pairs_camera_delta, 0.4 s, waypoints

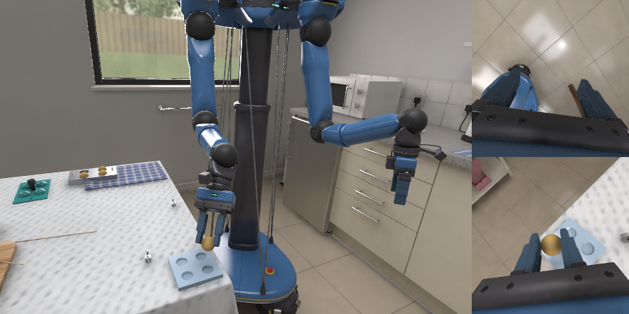R -68 203 668, -16 92 -36, -98 -11 16, 33. L 496 113 837, -2 96 27, -42 24 -88, 94. Base. Camera 526, 5 -94 -34

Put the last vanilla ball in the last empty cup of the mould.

R: position x=-123 y=-29 z=+74 rotation rx=-0.7 ry=+15.9 rz=+5.5 grip=-2 | L: position x=+0 y=+0 z=+0 | base forward=+0 left=+0 turn_left=+0.0
